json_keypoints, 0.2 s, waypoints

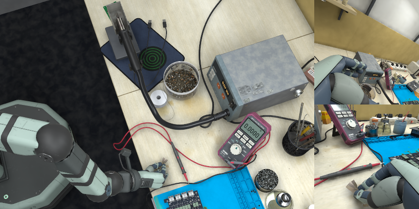R 560 -418 11, 50 51 -71, 71 -70 0, 0, tips 14 32 105, 14 44 106, 6 36 60, -8 34 53. L 543 104 382, -7 -97 -23, -99 4 14, 81, tips 13 10 103, 18 -89 104, 3 -89 105, -11 -90 102. Camera 461 -757 1355, 11 37 -92, 94 -33 -3
{"right": {"points": [500.5, -478.2, 95.6, 553.0, -410.5, 11.0, 567.3, -424.5, 11.0], "thumb": [13.6, 31.9, 104.6], "index": [13.8, 44.1, 105.8], "middle": [5.6, 36.4, 60.4], "ring": [-8.2, 33.8, 53.5]}, "left": {"points": [551.5, 220.9, 409.3, 492.8, 106.6, 388.6, 592.4, 102.2, 374.9], "thumb": [12.6, 10.3, 103.3], "index": [17.8, -89.0, 104.3], "middle": [3.3, -89.5, 105.3], "ring": [-10.6, -90.1, 102.1]}}

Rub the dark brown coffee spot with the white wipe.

{"right": {"points": [488.7, -473.7, 94.5, 541.3, -405.5, 10.3, 555.8, -419.8, 10.3], "thumb": [13.2, 33.5, 103.2], "index": [13.8, 42.0, 104.5], "middle": [5.6, 36.4, 60.1], "ring": [-8.3, 33.8, 53.2]}, "left": {"points": [551.7, 221.7, 409.3, 493.0, 107.4, 388.6, 592.6, 103.1, 374.9]}}
